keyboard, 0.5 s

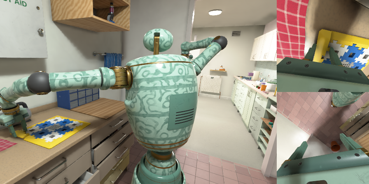R 392 117 1266, 0 100 0, -86 0 -51, 110. L -624 421 712, 6 99 13, 35 -14 93, 44. Base. Camera 445, 1 24 97, 100 -4 0

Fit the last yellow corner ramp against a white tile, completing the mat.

L> f3 s1 z15
